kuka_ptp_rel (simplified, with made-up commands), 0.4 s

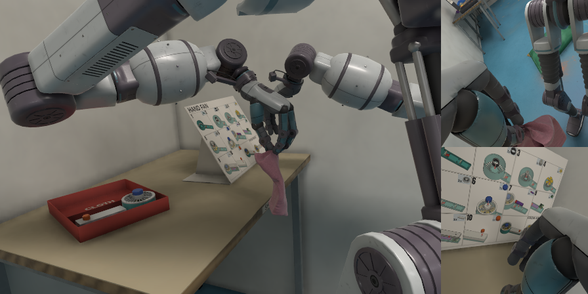R joints 49 30 -47 122 20 -91 46, 613 -36 160, 1 0 -100, 99 17 1, 32, tips 22 32 153, 30 84 155, 6 84 154. L joints 64 54 -68 135 94 -75 -58, 329 88 173, 0 -1 -100, 65 76 -1, 0, tips 22 -49 152, 29 -68 154, 6 -69 153. Torso joints 525. Base. Camera -432 378 358, 96 -20 -21, -22 -97 -8

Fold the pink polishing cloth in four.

L: PTP_REL {A1 -2.66, A2 0.21, A3 -1.45, A4 -2.40, A5 -3.11, A6 1.34, A7 -3.27}
L: GRIP(0.5)
